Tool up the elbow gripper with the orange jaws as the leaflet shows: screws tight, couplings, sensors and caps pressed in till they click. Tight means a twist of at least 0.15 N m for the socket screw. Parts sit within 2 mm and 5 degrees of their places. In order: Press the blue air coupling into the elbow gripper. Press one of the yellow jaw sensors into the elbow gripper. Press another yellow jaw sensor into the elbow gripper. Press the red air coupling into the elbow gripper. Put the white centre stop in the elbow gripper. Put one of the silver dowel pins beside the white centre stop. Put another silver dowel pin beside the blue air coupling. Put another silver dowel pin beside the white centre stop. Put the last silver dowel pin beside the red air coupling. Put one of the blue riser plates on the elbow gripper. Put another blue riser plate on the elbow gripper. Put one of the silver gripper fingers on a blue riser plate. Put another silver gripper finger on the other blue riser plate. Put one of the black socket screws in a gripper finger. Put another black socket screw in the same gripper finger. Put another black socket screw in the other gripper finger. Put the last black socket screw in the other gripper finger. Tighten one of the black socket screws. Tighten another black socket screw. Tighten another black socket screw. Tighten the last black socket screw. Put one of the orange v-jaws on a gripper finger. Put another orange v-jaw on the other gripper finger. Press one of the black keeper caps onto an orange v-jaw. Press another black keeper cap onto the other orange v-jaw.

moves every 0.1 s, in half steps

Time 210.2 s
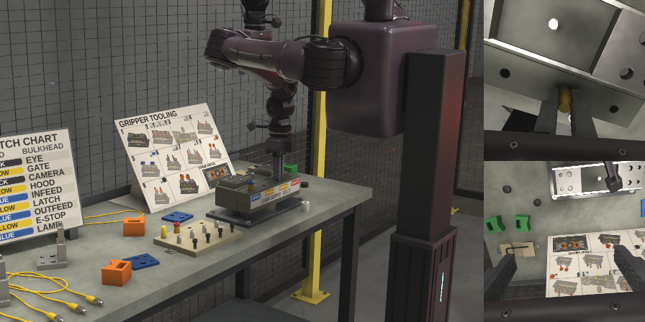C515 R510566775500600500438500421110e586490768 L529640738500600500539500592012e490539685

hold
hold
hold
hold
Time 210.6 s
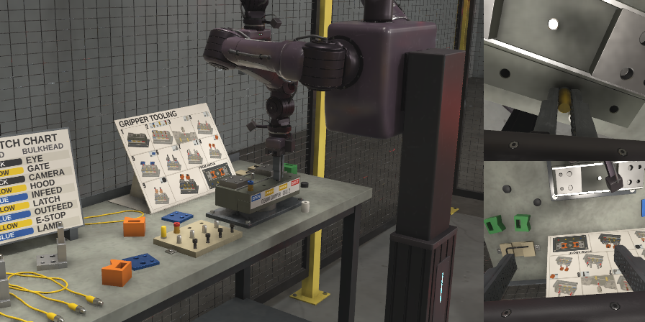C515 R510566775500600500438500421110e586490768 L529640738500600500539500592012e490539685

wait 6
L500500498500500500515
hold
hold
hold
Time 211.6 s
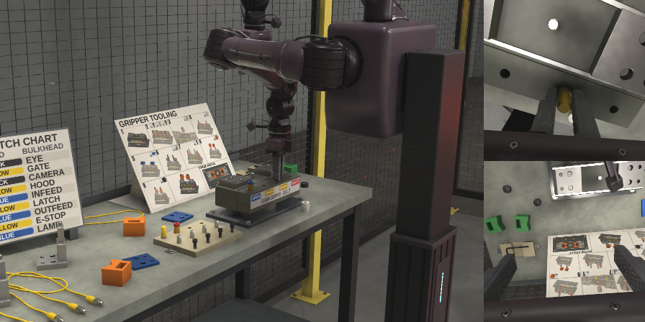C515 R510566775500600500438500421110e586490768 L529641739500600500539500592023e490539685

L502498498
hold
L504488497
L502470498
